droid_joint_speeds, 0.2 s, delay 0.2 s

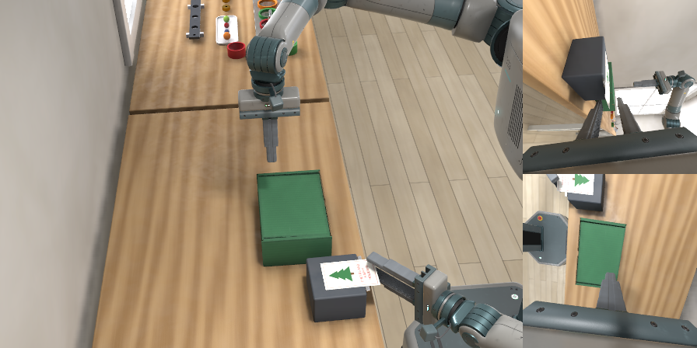R joints 104 16 -99 83 -76 87 -23, 649 -28 206, 0 0 -100, 100 -1 0, 0. L joints -14 69 -30 130 -126 -14 83, 449 213 78, 67 -74 -5, 9 0 100, 34. Torso joints 669. Base. Camera 691 1302 1227, -1 -78 -63, -100 5 -5

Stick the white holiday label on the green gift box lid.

[0.00, 0.00, 0.00, 0.00, 0.00, 0.00, 0.00, 1.00, 0.00, 0.00, 0.00, 0.00, 0.00, 0.00, 0.00, 1.00, 0.000, 0.000, 0.000, 0.00]
